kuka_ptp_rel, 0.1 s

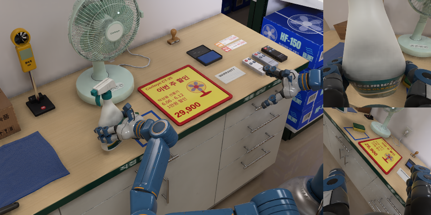R joints 20 0 -11 140 95 39 -86, 423 -243 1099, 78 44 -45, 61 -69 38, 115, tips 0 -72 116, 15 70 117, -15 70 117. L joints 61 82 89 116 17 -76 -18, 628 288 1072, 91 29 -31, 30 -95 0, 96, tips 0 55 116, 14 -63 119, -16 -63 118. Torso joints 198. Camera -249 735 1995, 60 -45 -66, -60 -80 -1

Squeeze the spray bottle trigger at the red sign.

L: GRIP(80.7)
